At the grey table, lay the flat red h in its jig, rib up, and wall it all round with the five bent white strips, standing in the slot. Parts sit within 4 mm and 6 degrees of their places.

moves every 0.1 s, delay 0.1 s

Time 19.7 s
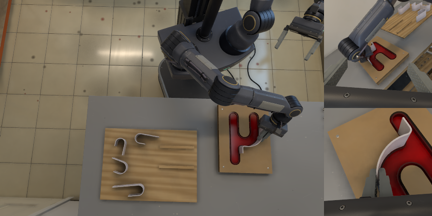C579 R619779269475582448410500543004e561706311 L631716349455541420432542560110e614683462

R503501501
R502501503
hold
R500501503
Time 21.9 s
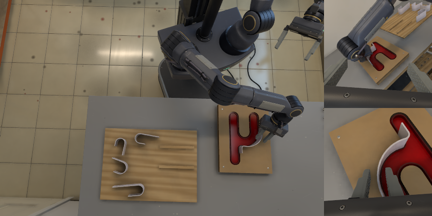C579 R619776269475582448410500543027e560705312 L631716349455541420432542560110e614683462

R456480482500497500500
R452492480500496500500
R448499478500494500500e448489490
R449501479500494500500e449491493
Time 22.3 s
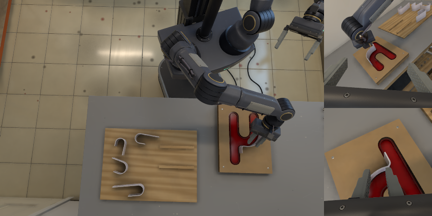C579 R603767262478582447408500539027e544696310 L631716350455541420432542560110e614683462

R447500479500494500500e449491497
R447500479500494500500
R447501478500494501500
R449501479500494501500
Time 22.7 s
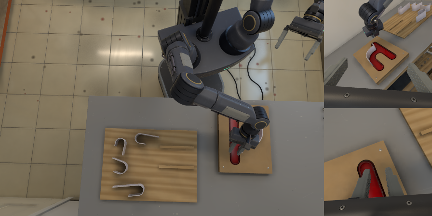C579 R582767253483582446405501531027e523691309 L631716349455541420432542560110e614683462

R449500479501494500500
R448500479501494500500
R449500479500494500500
R448501479500494500500
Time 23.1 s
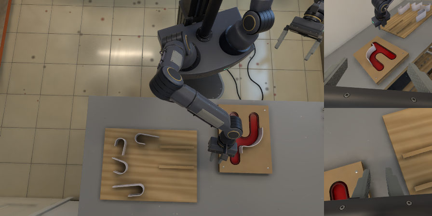C579 R560768244487583445403500522027e506688313 L631716350455541420432542560110e614683462

R449501479500494500500
R449500479500494500500e468506508
R449500479500494500500
R449500479500493500500
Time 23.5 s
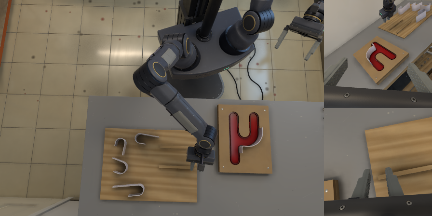C579 R538768234492583444401500514027e493687319 L631716350455541420432542560110e614683462

R448500479500493500500
R447500479500494500500
R449501479500494500500
R449501479499494500500
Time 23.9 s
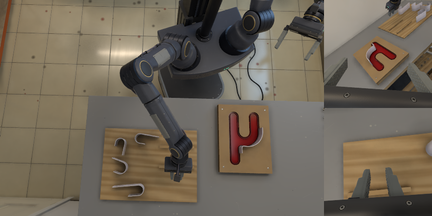C579 R516769225498583444400500505027e482691322 L631716350455541420432542560110e614683462

R447502479499494500500
R450503481500494500500
R455505482500495501500
R460508484500497501500
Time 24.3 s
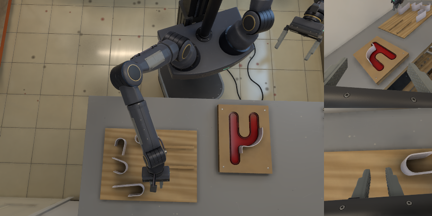C579 R495770216503583444400501496027e472699322 L631716350455541420432542560110e614683462

R472511489
R481512493499499500500
R492508498
hold
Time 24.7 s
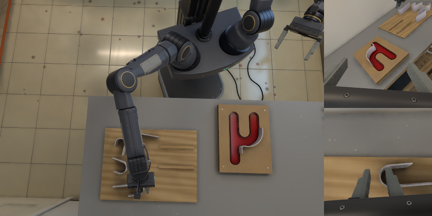C579 R482774211504583445400500493027e467707320 L631716349455541420432542560110e614683462

hold
hold
R501499501
hold
R501504501
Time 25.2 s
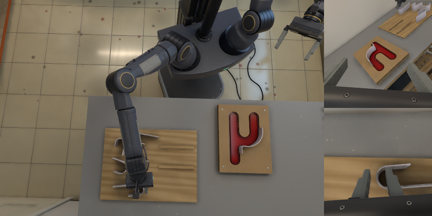C579 R481775210504583444400500493027e466708320 L631716349455541420432542560110e614683462

R501514502
R501521502
R501521502
R501514502
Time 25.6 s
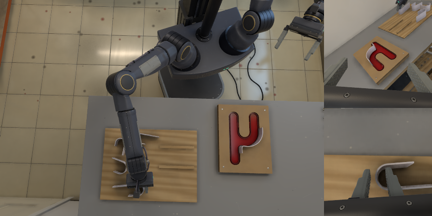C579 R481781210504583444400500493027e466710319 L631716349455541420432542560110e614683462

hold
hold
hold
R501500501500500500473
hold
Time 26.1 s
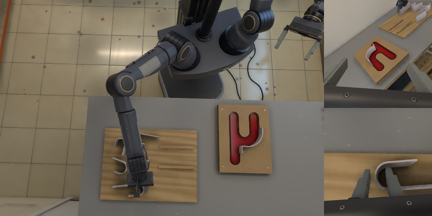C579 R481784210504583444400500493027e466712318 L631716349455541420432542560110e614683462

hold
hold
R501499502
hold
R501492502
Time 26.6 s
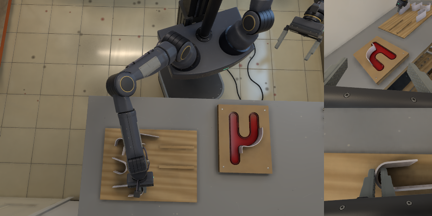C579 R481784210504583444400500493009e466712318 L631716349455541420432542560110e614683462

R501480502
R505466505500498500500
R511456509500495500500
R521457517500491500500
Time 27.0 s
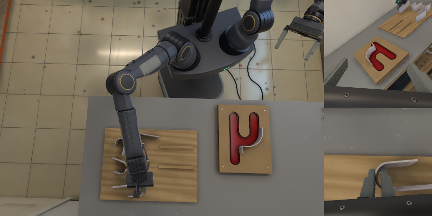C579 R482777211505583444400500492009e466709320 L631716349455541420432542560110e614683462

R532466525500487500500
R540479532500485500500
R544490535500483500500
R546497537500482500500
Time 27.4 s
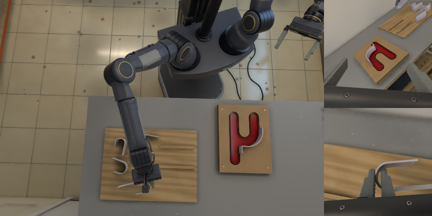C579 R493763220513583446403500476009e466700327 L631716349455541420432542560110e614683462

R547500538500482500500
R547499538501482499500
R547499538501482499500
R546500538500482500500
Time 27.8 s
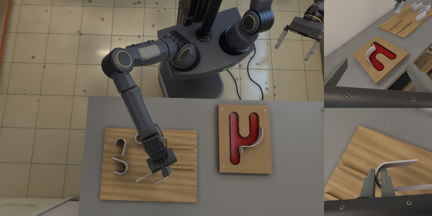C579 R512762234526583451412500452009e465695334 L631716350455541420432542560110e614683462

R547500539500482500500
R546499538500482500500
R545500537500482500500
R545499538500482500500
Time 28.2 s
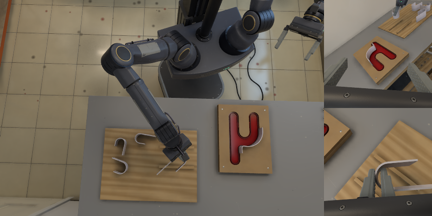C579 R531762249538583459427500432009e465693336 L631716349455541420432542560110e614683462

R546499539500482499500
R546499539501482499500
R546500539501482500500
R545500539500482500500
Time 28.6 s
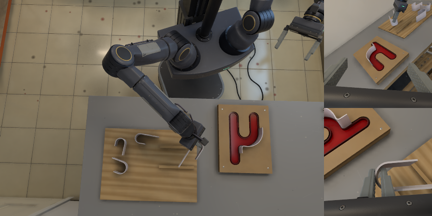C579 R549762265547583470446500416009e466694334 L631716350455541420432542560110e614683462

R544500539500483500500
R545499539500483500500
R545499539500482500500
R545500538500482500500
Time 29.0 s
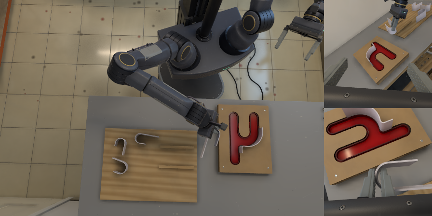C579 R568762280553583483469500405009e471695327 L631716350455541420432542560110e614683462

R543501538500484500500
R541502536500486500500
R536503532500490499500
R529505525500495499500
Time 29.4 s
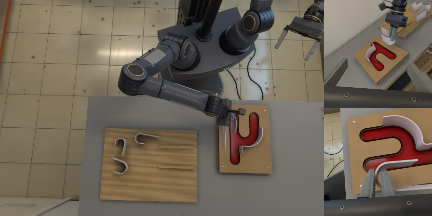C579 R585763295555583495492500400009e480696318 L631716349455541420432542560110e614683462

R520508519500498500500
R512507512
R505504505
hold
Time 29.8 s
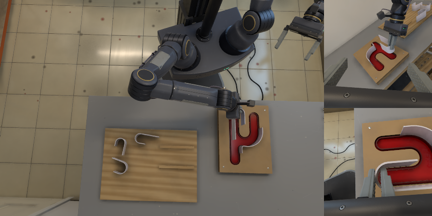C579 R594766303555583498497500400009e488696314 L631716349455541420432542560110e614683462

R501500501
hold
R501501501
R501505501501500500500
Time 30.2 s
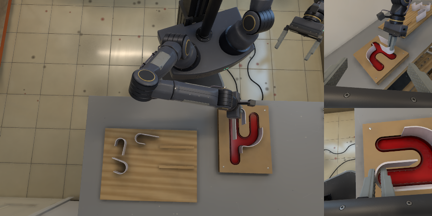C579 R595766303556583498497500400009e488696313 L631716350455541420432542560110e614683462

R501510502
R501514501
R501517502
R500519502
